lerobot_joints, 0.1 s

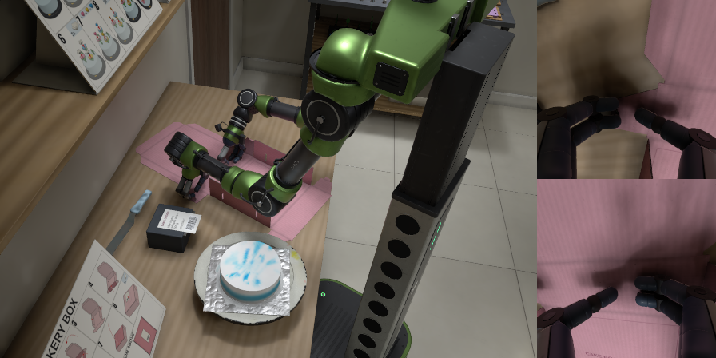R joints -7 18 69 51 -82 92, 569 -48 4, 0 19 -98, -1 -98 -19, 20, tips 0 -19 129, 12 18 130, -12 18 130. L joints -3 17 74 33 -89 93, 570 153 4, 1 12 -99, 0 -99 -12, 17, tips 0 19 129, 12 -18 130, -12 -13 129. Torso joints 668. Base. Camera -281 1068 1221, 38 -63 -68, -83 -56 5
{"right_j1.pos": -7.0, "right_j2.pos": 18.1, "right_j3.pos": 68.8, "right_j4.pos": 51.1, "right_j5.pos": -82.2, "right_j6.pos": 92.2, "right_grip.pos": 16, "right_thumb_x.pos": 0.0, "right_thumb_y.pos": -19.1, "right_thumb_z.pos": 129.2, "right_index_x.pos": 11.5, "right_index_y.pos": 18.0, "right_index_z.pos": 130.4, "right_middle_x.pos": -11.5, "right_middle_y.pos": 17.9, "right_middle_z.pos": 130.4, "left_j1.pos": -3.0, "left_j2.pos": 17.1, "left_j3.pos": 74.4, "left_j4.pos": 32.9, "left_j5.pos": -89.5, "left_j6.pos": 92.9, "left_grip.pos": 13, "left_thumb_x.pos": 0.0, "left_thumb_y.pos": 18.6, "left_thumb_z.pos": 129.1, "left_index_x.pos": 11.5, "left_index_y.pos": -17.6, "left_index_z.pos": 130.2, "left_middle_x.pos": -11.5, "left_middle_y.pos": -13.1, "left_middle_z.pos": 129.0, "t1.pos": 668.1, "forward.pos": 0.0, "left.pos": 0.0, "turn_left.pos": 0.0}

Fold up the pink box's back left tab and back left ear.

{"right_j1.pos": -6.7, "right_j2.pos": 18.4, "right_j3.pos": 66.5, "right_j4.pos": 52.0, "right_j5.pos": -81.6, "right_j6.pos": 90.6, "right_grip.pos": 22, "right_thumb_x.pos": 0.0, "right_thumb_y.pos": -19.8, "right_thumb_z.pos": 129.0, "right_index_x.pos": 11.5, "right_index_y.pos": 23.6, "right_index_z.pos": 135.1, "right_middle_x.pos": -11.5, "right_middle_y.pos": 26.9, "right_middle_z.pos": 136.2, "left_j1.pos": -0.7, "left_j2.pos": 17.3, "left_j3.pos": 72.2, "left_j4.pos": 39.5, "left_j5.pos": -89.1, "left_j6.pos": 89.9, "left_grip.pos": 18, "left_thumb_x.pos": 0.0, "left_thumb_y.pos": 24.7, "left_thumb_z.pos": 132.2, "left_index_x.pos": 11.5, "left_index_y.pos": -17.8, "left_index_z.pos": 130.3, "left_middle_x.pos": -11.5, "left_middle_y.pos": -14.1, "left_middle_z.pos": 130.0, "t1.pos": 667.0, "forward.pos": 0.0, "left.pos": -0.1, "turn_left.pos": 0.0}
